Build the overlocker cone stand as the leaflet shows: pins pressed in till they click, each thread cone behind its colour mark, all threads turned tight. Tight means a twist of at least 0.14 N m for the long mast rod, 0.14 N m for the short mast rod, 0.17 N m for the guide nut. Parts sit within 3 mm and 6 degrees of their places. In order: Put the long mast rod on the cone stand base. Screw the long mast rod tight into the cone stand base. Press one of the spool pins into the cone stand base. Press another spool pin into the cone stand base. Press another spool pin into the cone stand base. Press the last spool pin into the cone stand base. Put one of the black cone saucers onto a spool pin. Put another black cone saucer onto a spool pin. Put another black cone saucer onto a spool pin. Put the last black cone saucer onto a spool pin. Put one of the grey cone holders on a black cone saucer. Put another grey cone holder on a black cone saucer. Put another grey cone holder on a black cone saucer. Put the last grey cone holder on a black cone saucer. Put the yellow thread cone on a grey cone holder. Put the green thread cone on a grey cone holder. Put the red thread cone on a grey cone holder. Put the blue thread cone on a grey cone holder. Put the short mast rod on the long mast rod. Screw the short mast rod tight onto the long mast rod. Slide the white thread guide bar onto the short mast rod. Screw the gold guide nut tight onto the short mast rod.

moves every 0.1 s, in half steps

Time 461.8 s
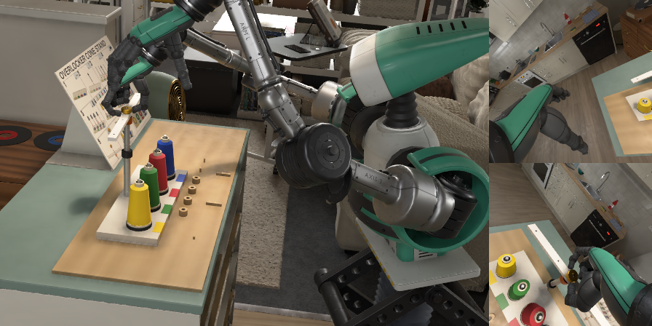C525 R442631584500600500406500466014t509527607i528568609m507545567r490541560l479540554e523620642 L467583499499600501599501515096t515512623i521394624m504394625r487393622l472396602e536601474

Rt497508498i501491498m500500502l500500501
Rt504514496i495486495
Rt507517495i492484494
Rt509514496l500500501
Ri493488494r500500501
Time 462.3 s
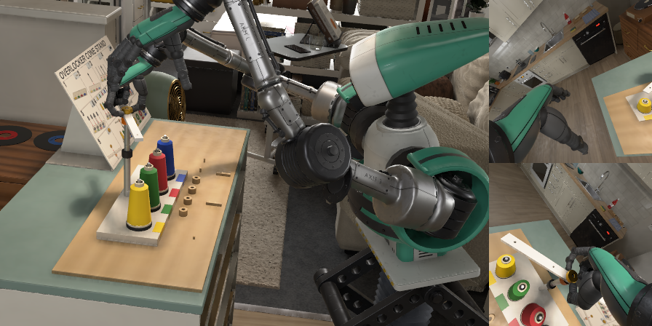C525 R442631584500600500406500467005t508532608i529561608m507545569r490541561l478540555e523620642 L467583499499600501599501515096t515512623i521394624m504394625r487393622l472396602e536601474

Rt508509495i494491494
Rt508509495i494491494
Rt508509495i494491494m500500501
Rt509509495
Rt510509495i496491495
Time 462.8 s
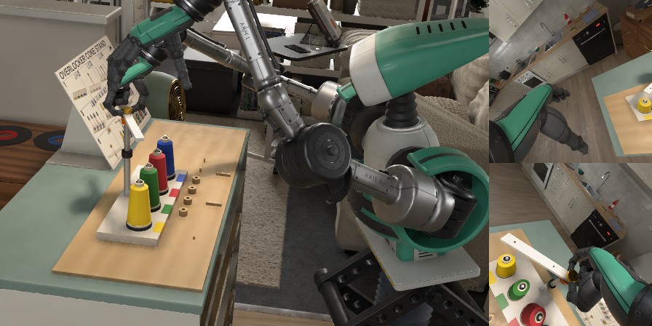C525 R442631584500600499406500466006t510533607i523562608m507545569r490541562l478540556e523620642 L467583499499600501599501515096t515512623i521394624m504394625r487393622l472396602e536601474

Ri496490495
Rt510510495
Rt506508495i499491495
Rt505503497i500497498
Rt504497498i500504499
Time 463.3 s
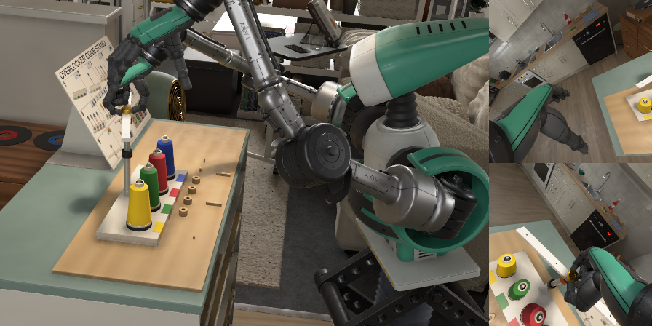C525 R442631584500600500406500465008t513531607i518564608m507545570r490541562l478540556e523620642 L467583499499600501599501515096t515512623i521394624m504394625r487393622l472396602e536601474

Rt504496499i500504499
Ri500503500
R501498498
Rt501500500
Rt500499500
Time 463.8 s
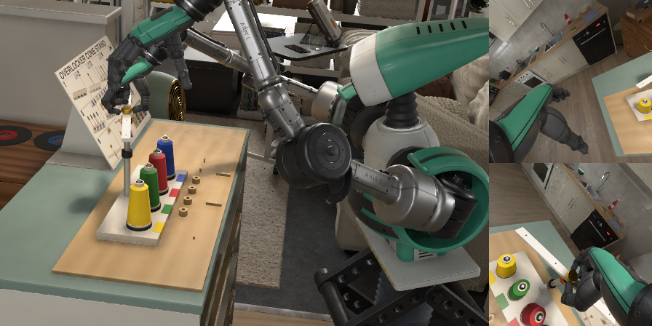C525 R442631584500600500406500466014t517527606i517568608m507545570r490541562l478540556e523620642 L467583499499600501599501515096t515512623i521394624m504394625r487393622l472396602e536601474

Rm500500501
Rm500499504r500499503l500499502
Rl501498503
R500498500m499499503l501499503
R500494500r500500502
R500492500m500500501
